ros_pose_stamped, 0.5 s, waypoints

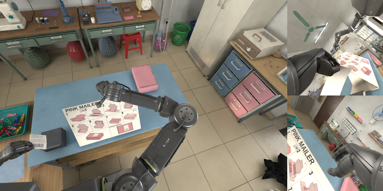R 524 -198 1152, 20 7 -98, 92 33 21, 31, tips 13 18 104, 18 61 105, 4 61 105, -11 62 102, -24 63 92. L 397 207 1031, 19 -77 -60, -15 59 -80, 0, tips 13 -36 104, 19 -45 105, 3 -43 105, -10 -42 102, -23 -41 92. Base. Camera 80 -232 1777, 49 -23 -84, -35 -93 6
right_pose: {position: {x: 0.5243, y: -0.1985, z: 1.1523}, orientation: {x: 0.571, y: 0.814, z: 0.086, w: 0.061}}
right_gripper: {position: 0.0307}
right_thumb: {thumb_x: 0.0127, thumb_y: 0.0176, thumb_z: 0.1045}
right_index: {index_x: 0.0177, index_y: 0.0610, index_z: 0.1055}
right_middle: {middle_x: 0.0036, middle_y: 0.0608, middle_z: 0.1054}
right_ring: {ring_x: -0.0107, ring_y: 0.0616, ring_z: 0.1024}
right_little: {little_x: -0.0235, little_y: 0.0632, little_z: 0.0916}
left_pose: {position: {x: 0.3969, y: 0.2074, z: 1.0310}, orientation: {x: -0.111, y: 0.889, z: -0.441, w: 0.054}}
left_gripper: {position: 0.0000}
left_thumb: {thumb_x: 0.0134, thumb_y: -0.0358, thumb_z: 0.1036}
left_index: {index_x: 0.0186, index_y: -0.0446, index_z: 0.1050}
left_middle: {middle_x: 0.0028, middle_y: -0.0427, middle_z: 0.1052}
left_ring: {ring_x: -0.0101, ring_y: -0.0420, ring_z: 0.1015}
left_little: {little_x: -0.0231, little_y: -0.0405, little_z: 0.0918}
base: {forward: 0.0000, left: 0.0000, turn_left: 0.000}

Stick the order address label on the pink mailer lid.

right_pose: {position: {x: 0.5245, y: -0.1984, z: 1.1521}, orientation: {x: 0.571, y: 0.814, z: 0.086, w: 0.061}}
right_gripper: {position: 0.0309}
right_thumb: {thumb_x: 0.0128, thumb_y: 0.0172, thumb_z: 0.1047}
right_index: {index_x: 0.0177, index_y: 0.0610, index_z: 0.1058}
right_middle: {middle_x: 0.0037, middle_y: 0.0609, middle_z: 0.1057}
right_ring: {ring_x: -0.0108, ring_y: 0.0615, ring_z: 0.1024}
right_little: {little_x: -0.0235, little_y: 0.0630, little_z: 0.0916}
left_pose: {position: {x: 0.4009, y: 0.2028, z: 1.1338}, orientation: {x: -0.125, y: 0.902, z: -0.408, w: 0.057}}
left_thumb: {thumb_x: 0.0148, thumb_y: -0.0499, thumb_z: 0.0976}
left_index: {index_x: 0.0173, index_y: -0.0357, index_z: 0.1010}
left_middle: {middle_x: 0.0043, middle_y: -0.0373, middle_z: 0.1028}
left_ring: {ring_x: -0.0098, ring_y: -0.0408, ring_z: 0.1006}
left_little: {little_x: -0.0232, little_y: -0.0405, little_z: 0.0918}
